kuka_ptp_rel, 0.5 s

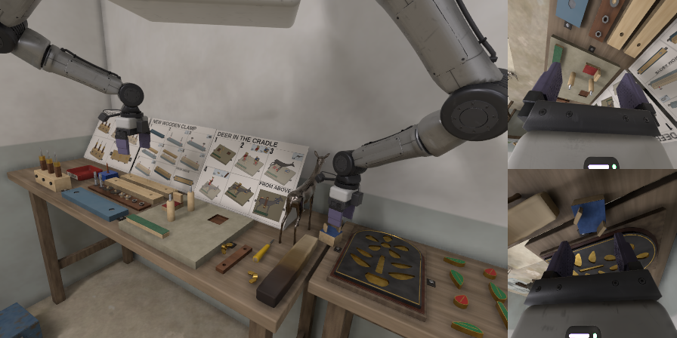R joints -15 45 -33 97 30 -60 -17, 228 -352 94, 0 0 -100, 76 -65 0, 65. L joints 30 63 -75 112 49 -65 -47, 330 334 235, 0 0 -100, 98 -21 0, 90. Torso joints 651. Base. Camera -512 -125 467, 95 6 -31, 8 -100 6

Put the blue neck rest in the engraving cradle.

R: PTP_REL {A1 2.93, A2 -3.76, A3 -1.59, A4 -5.90, A5 -1.03, A6 1.48, A7 -1.66}
